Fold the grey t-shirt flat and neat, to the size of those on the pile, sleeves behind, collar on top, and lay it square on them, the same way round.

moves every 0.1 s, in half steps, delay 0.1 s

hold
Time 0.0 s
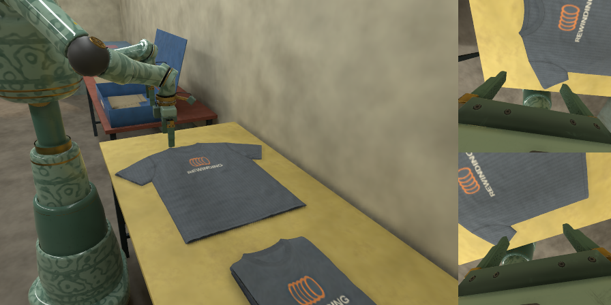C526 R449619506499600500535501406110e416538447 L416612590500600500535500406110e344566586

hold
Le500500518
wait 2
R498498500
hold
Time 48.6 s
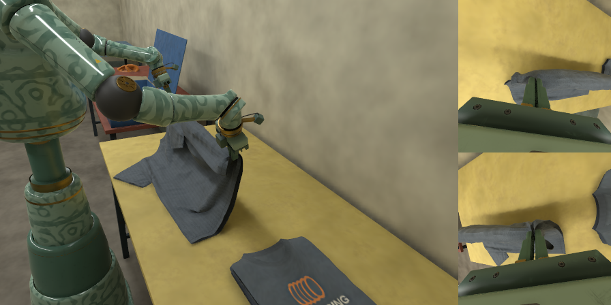C526 R506617474509589544552533422005e446551406 L438617607542589483534467412002e347550597

hold
hold
hold
hold
hold
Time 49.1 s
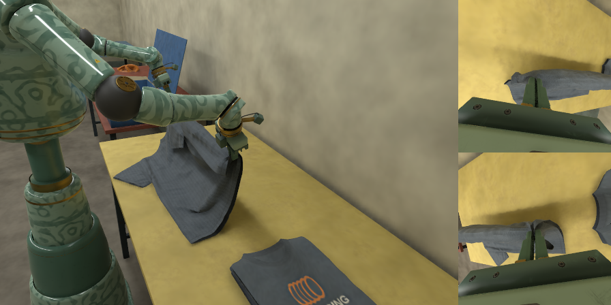C526 R506617474509589544552533422005e446551406 L438617607542589483534467412002e347550597

hold
R500498500
hold
Re502504496 Le498504504
hold
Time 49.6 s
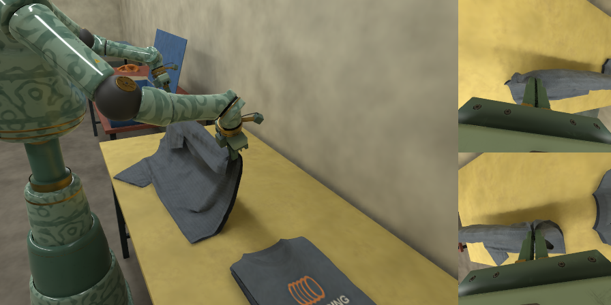C526 R506617474509589544552533422005e446551406 L438617607542589483534467412002e347550597

Re502510494 Le496508506
Re502512492 L500496500e496510506
Re502512492 Le494514508
R500496500e504512492 Le494512508
Re504514490 Le496514508
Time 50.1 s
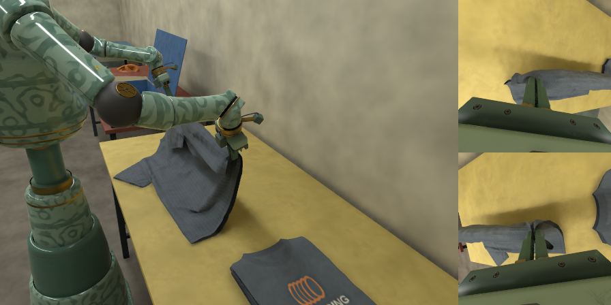C526 R506617474509589544553533422005e446554404 L438617607542589483534467412002e346553599

Re504516490 Le494516510
Re504518490 Le494516510
Re506518490 Le494518510
Re506520490 L500496500e496520510
R500496500e506522490 Le496520512
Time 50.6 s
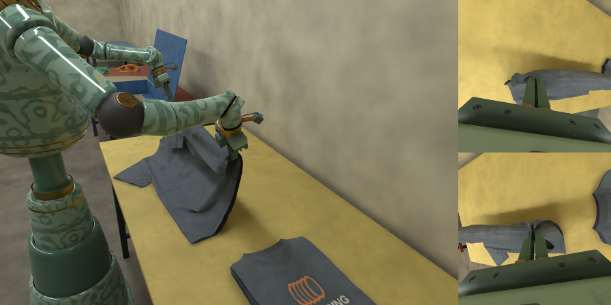C526 R506617474509589544553533422005e448559401 L438617607542589483534467412002e345558602

Re506522488 Le496522512
Re508522488 Le496524512
Re508524490 Le496524512
Re508524490 Le498524512
Re508526490 Le498524512
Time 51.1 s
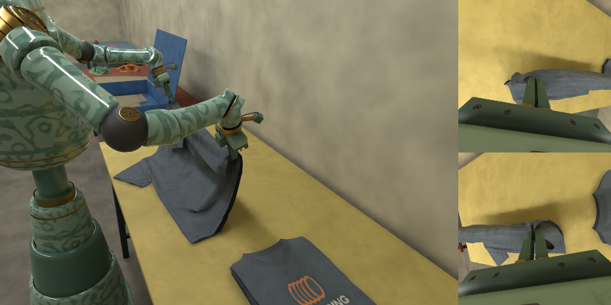C526 R506617474509589544552533422005e450566398 L438617607542589483534467412002e343565605

Re508526492 Le498524512
Re508524492 Le500524510
Re508522492 Le500524510
Re508524494 Le500524510
Re508524494 Le500522510
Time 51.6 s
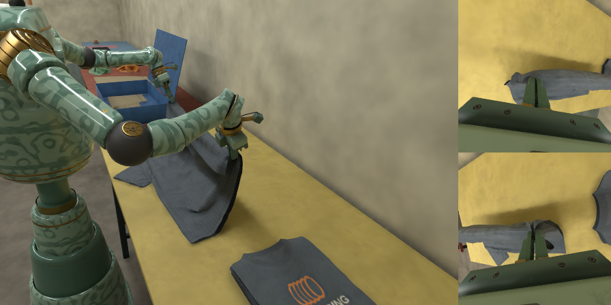C526 R506617474509589544553533422005e452573396 L438617607542589483534467412002e343572608

R498498500e508524494 Le502522510
Re508522494 Le502524510
Re510522494 Le502524510
Re510524496 Le502524510
Re510526496 Le504524510
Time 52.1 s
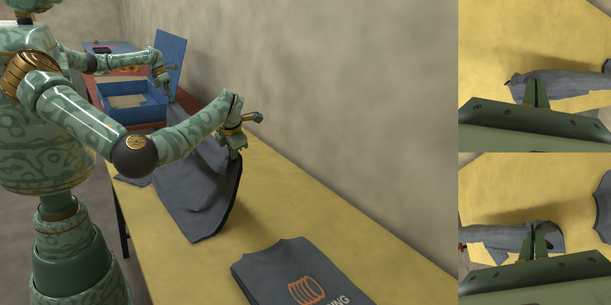C526 R506617474509589544553533422005e455579395 L438617607542589483534467412002e343578611

Re510524496 Le504524510
Re510524496 Le504524510
Re510524498 Le506524510
Re510524498 Le506526508
R500500500e510524498 Le506524508
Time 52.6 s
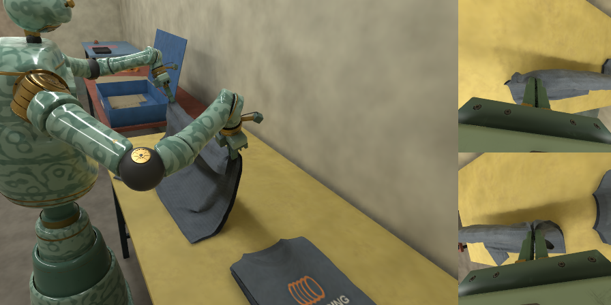C526 R506617474509589544553533422005e458586395 L438617607542589483534467412002e345585614

Re510524498 Le506522508
Re510522498 Le506522508
Re510522500 Le508522508
Re510522500 L500500500e508522508
Re508518500 Le506518508
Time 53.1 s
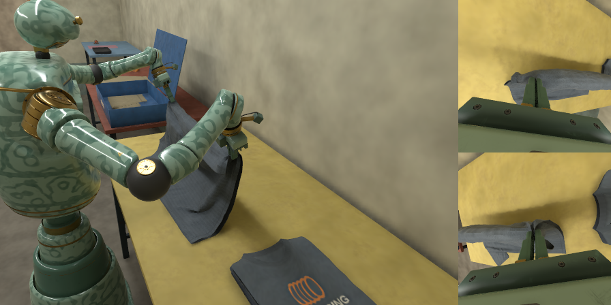C526 R506617474509589544553533422005e461592395 L438617607542589483534467412002e346591616

Re506516500 Le506514506
Re506512500 L498500500e504514504
Re506512500 Le504512504
R498502500e504510498 Le504510504
R498502500e502508498
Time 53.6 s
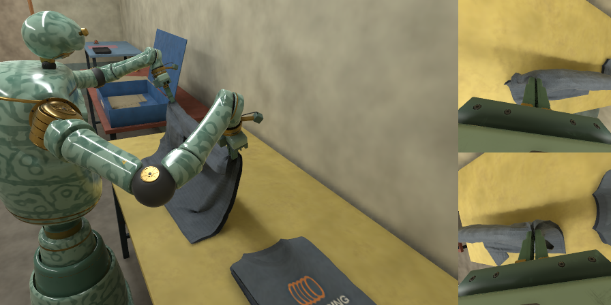C526 R506617474509589544553533422005e463596395 L438617607542589483534467412002e348595617

Re502508500
hold
hold
hold
hold
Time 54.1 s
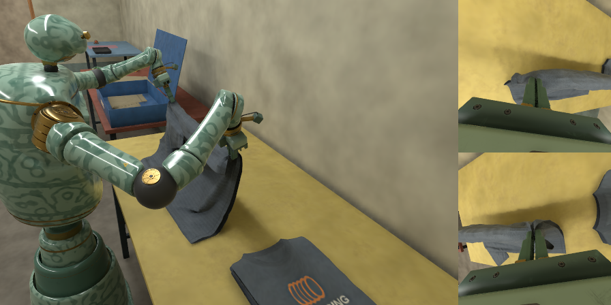C526 R506617474509589544553533422005e463596395 L438617607542589483534467412002e348596617

hold
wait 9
R502502500 L502504502
R506508502502502498500 L506508504
R512514504 L510514506502500498500
R516518506500500496500 L514518506
